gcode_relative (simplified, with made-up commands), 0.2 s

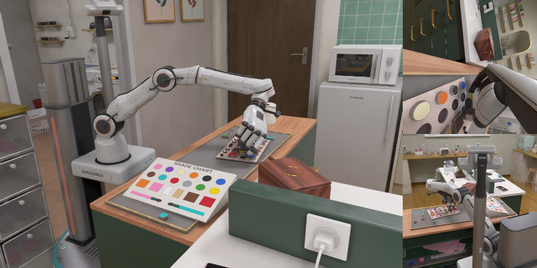R 705 18 34, -46 -32 -83, 56 -83 1, 7, tips 25 46 154, 25 86 156, 9 63 90, -14 58 81, -31 59 73. Base. Camera 1099 -1121 535, -42 85 -33, 90 43 -4

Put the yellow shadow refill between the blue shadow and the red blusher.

G91 G1 X1.9 Y5.7 Z-2.1 A0.0 B0.0 C-0.9 S0.0
